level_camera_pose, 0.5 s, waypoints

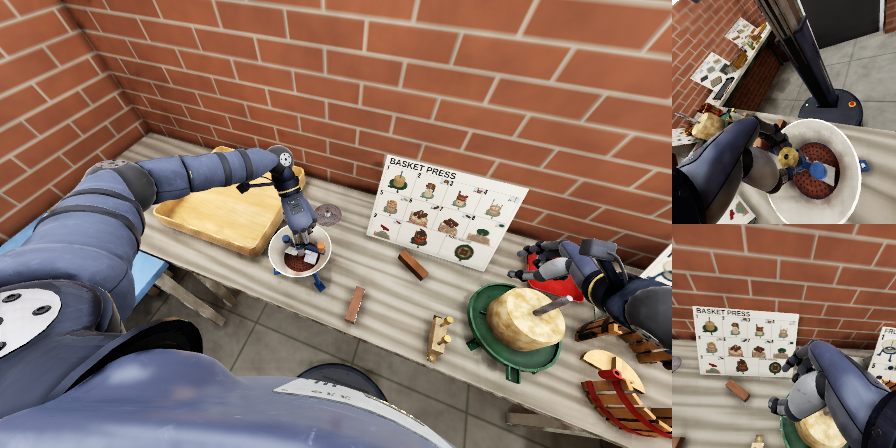R 374 469 231, -39 87 31, 63 0 78, 27, tips 15 18 125, 15 76 125, 6 44 74, -10 40 66, -21 39 60. L -108 615 384, -1 100 0, -45 0 89, 22, tips 13 -29 124, 24 -67 125, 5 -65 124, -10 -41 57, -22 -41 51. Base. Head 17 55. Camera 1568, 0 82 57, 100 0 0
R594617308461587531563500578027t500500500i500500500m500500500r500500500l500500500 L473654346499600500455500589022t500500500i500500500m500500500r500500500l500500500 B500500500 E500500

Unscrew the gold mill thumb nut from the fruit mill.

R593617307461586532563500577027m500500501l501499500 L472654345500600500401500510007t508462481i497521492m500517492r499499499l500499499
